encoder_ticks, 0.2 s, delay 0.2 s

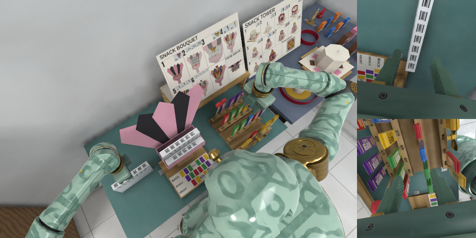R joints 67 79 -36 138 152 -137 20, 350 -328 202, -1 1 -100, -100 2 1, 44. L joints 115 55 -100 123 128 -104 9, 442 228 161, 0 -1 -100, 100 0 0, 47. Torso joints 226. Base. Camera 190 105 905, 38 -21 -90, -58 -82 -5
2808,2941,1642,3613,3772,491,2277,44,3362,2678,910,3442,3510,869,2147,47,226,0,0,2048

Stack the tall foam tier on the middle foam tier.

2808,2941,1641,3613,3772,490,2277,44,3296,2687,902,3444,3422,910,2126,47,226,0,0,2048
